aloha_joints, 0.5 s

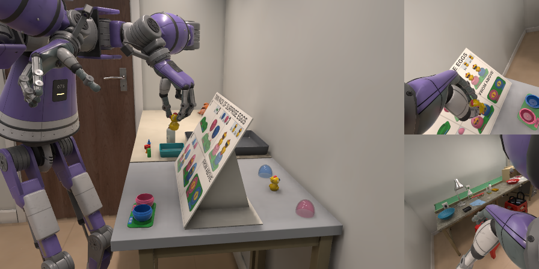R joints 138 43 -121 141 -117 115 26, 427 -242 329, 73 -10 -67, -13 -99 0, 96, tips 15 -12 123, 21 106 124, 4 106 125, -13 107 122. L joints 109 24 -91 108 57 -95 92, 489 26 242, -9 5 -99, -98 -19 8, 17, tips 16 -29 124, 24 -61 126, 6 -62 125, -10 -42 58. Torso joints 484. Base. Camera 955 -614 408, -50 83 -27, 86 52 1
[1.894, 0.422, -1.590, 1.884, 0.996, -1.655, 1.612, 0.18, 0.016, -0.029, 0.124, 0.024, -0.061, 0.126, 0.006, -0.062, 0.125, -0.010, -0.042, 0.058, 2.402, 0.744, -2.120, 2.468, -2.050, 2.012, 0.451, 1.00, 0.015, -0.012, 0.123, 0.021, 0.106, 0.124, 0.004, 0.106, 0.125, -0.013, 0.107, 0.122, 0.484, 0.000, 0.000, 0.000]

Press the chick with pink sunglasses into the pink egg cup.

[1.684, 0.061, -1.785, 1.653, 0.715, -1.828, 2.111, 0.02, 0.016, -0.035, 0.123, 0.023, -0.057, 0.125, 0.006, -0.060, 0.124, -0.010, -0.042, 0.058, 2.400, 0.744, -2.122, 2.468, -2.052, 2.010, 0.451, 1.00, 0.015, -0.012, 0.123, 0.021, 0.106, 0.124, 0.004, 0.106, 0.125, -0.013, 0.107, 0.122, 0.484, 0.000, 0.000, 0.000]
